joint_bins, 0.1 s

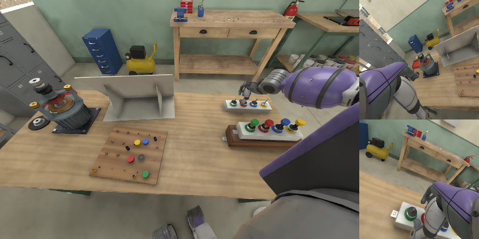R joints 19 84 -19 93 52 -36 64, 460 -533 105, 10 13 -99, 81 -59 0, 26, tips 16 18 107, 16 75 108, 6 43 74, -10 40 66. L joints 81 116 -30 128 106 -69 23, 339 383 429, 0 0 -100, -100 0 0, 96, tips 15 12 123, 21 -106 124, 4 -106 125, -12 -107 122. Torso joints 450. Base. Head -24 53. Camera 146 -30 566, 55 -25 -80, -41 -91 0

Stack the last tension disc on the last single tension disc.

138 124 120 138 122 123 128 69 128 128 128 128 128 128 128 128 128 128 128 128 128 128 128 128 128 128 128 255 128 128 128 128 128 128 128 128 128 128 128 128 128 128 128 128 128 128
